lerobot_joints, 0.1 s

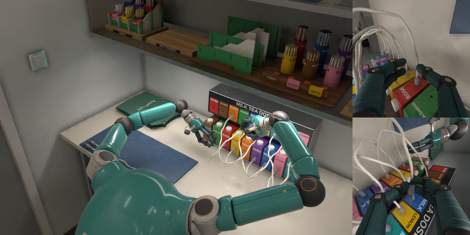R joints 132 88 -82 101 125 -55 -25, 581 -164 245, 40 63 -67, 25 62 74, 8, tips 0 -12 145, 12 12 146, -12 14 147. L joints 97 52 -49 82 116 -69 -54, 585 4 96, -4 -77 -64, 15 63 -77, 21, tips 0 19 146, 12 -18 147, -12 -18 147. Torso joints 368. Base. Camera -539 -516 1060, 70 45 -55, 54 -84 0
{"right_j1.pos": 132.1, "right_j2.pos": 88.4, "right_j3.pos": -81.9, "right_j4.pos": 100.6, "right_j5.pos": 125.3, "right_j6.pos": -54.5, "right_j7.pos": -25.3, "right_grip.pos": 6, "right_thumb_x.pos": 0.0, "right_thumb_y.pos": -12.5, "right_thumb_z.pos": 144.7, "right_index_x.pos": 11.5, "right_index_y.pos": 11.6, "right_index_z.pos": 145.8, "right_middle_x.pos": -11.5, "right_middle_y.pos": 13.7, "right_middle_z.pos": 147.3, "left_j1.pos": 97.5, "left_j2.pos": 52.2, "left_j3.pos": -48.9, "left_j4.pos": 81.6, "left_j5.pos": 115.6, "left_j6.pos": -68.8, "left_j7.pos": -54.4, "left_grip.pos": 16, "left_thumb_x.pos": 0.0, "left_thumb_y.pos": 19.3, "left_thumb_z.pos": 145.6, "left_index_x.pos": 11.5, "left_index_y.pos": -18.4, "left_index_z.pos": 147.0, "left_middle_x.pos": -11.5, "left_middle_y.pos": -18.4, "left_middle_z.pos": 146.6, "t1.pos": 367.9, "forward.pos": 0.0, "left.pos": 0.0, "turn_left.pos": 0.0}

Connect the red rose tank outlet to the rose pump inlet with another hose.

{"right_j1.pos": 132.2, "right_j2.pos": 88.4, "right_j3.pos": -81.9, "right_j4.pos": 100.8, "right_j5.pos": 125.2, "right_j6.pos": -54.5, "right_j7.pos": -25.0, "right_grip.pos": 0, "right_thumb_x.pos": 0.0, "right_thumb_y.pos": -0.7, "right_thumb_z.pos": 139.9, "right_index_x.pos": 11.5, "right_index_y.pos": 3.3, "right_index_z.pos": 142.1, "right_middle_x.pos": -11.5, "right_middle_y.pos": 2.2, "right_middle_z.pos": 142.3, "left_j1.pos": 97.4, "left_j2.pos": 52.5, "left_j3.pos": -48.8, "left_j4.pos": 81.9, "left_j5.pos": 115.6, "left_j6.pos": -68.8, "left_j7.pos": -54.3, "left_grip.pos": 16, "left_thumb_x.pos": 0.0, "left_thumb_y.pos": 19.6, "left_thumb_z.pos": 145.8, "left_index_x.pos": 11.5, "left_index_y.pos": -18.9, "left_index_z.pos": 146.6, "left_middle_x.pos": -11.5, "left_middle_y.pos": -19.0, "left_middle_z.pos": 146.8, "t1.pos": 367.9, "forward.pos": -8.2, "left.pos": 2.5, "turn_left.pos": 3.3}
